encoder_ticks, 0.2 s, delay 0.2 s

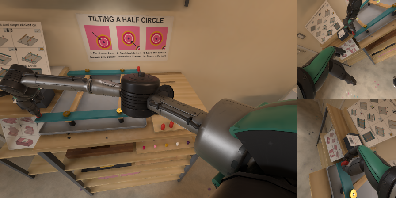R joints 82 -5 -78 52 48 -62 41, 623 138 98, 1 0 -100, 94 34 1, 11, tips 15 33 124, 24 59 124, 6 60 125, -11 43 56, -22 41 51. L joints 57 105 -44 130 98 -54 9, 398 323 218, 0 -1 -100, -93 37 0, 96, tips 15 12 123, 21 -106 124, 4 -106 125, -13 -107 122, -28 -104 102. Torso joints 281. Base. Head -33 38. Camera 110 -47 492, 61 -43 -67, -54 -84 5
2976,1989,1165,2636,2591,1342,2510,11,15,33,124,24,59,124,6,60,125,-11,43,56,-22,41,51,2695,3239,1546,3522,3161,1432,2148,96,15,12,123,21,-106,124,4,-106,125,-13,-107,122,-28,-104,102,281,0,0,2048,1674,2480

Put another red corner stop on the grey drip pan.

2966,1983,1161,2622,2585,1355,2508,0,18,60,114,22,47,120,5,46,118,-10,43,56,-22,41,51,2694,3237,1547,3520,3159,1430,2148,96,15,12,123,21,-106,124,4,-106,125,-13,-107,122,-28,-104,102,281,0,0,2048,1674,2480
